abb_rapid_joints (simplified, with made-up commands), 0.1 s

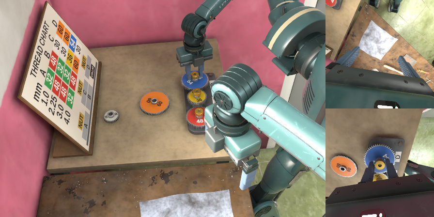R joints 62 117 -81 130 -91 69 114, 217 -464 76, 0 0 -100, -98 18 0, 32. L joints 124 14 -92 83 -58 99 -109, 416 12 349, 0 0 -100, 0 100 0, 110. Torso joints 433. Base. Camera 665 317 979, -24 -59 -77, -89 45 -7
T_ROB_R: MoveAbsJ [61.8,117.5,-81.2,130.4,-91.0,69.4,114.3], v10, fine, tool0;
T_ROB_R: g_MoveTo 32.1;
T_ROB_L: MoveAbsJ [123.7,14.0,-92.3,83.0,-58.0,99.5,-108.9], v10, fine, tool0;
T_ROB_L: g_MoveTo 110.0;
Set_torso [433.2];
Set_base [0.0,0.0,0.0];

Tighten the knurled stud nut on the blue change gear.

T_ROB_R: MoveAbsJ [62.3,117.5,-81.5,130.5,-91.1,69.6,84.9], v20, fine, tool0;
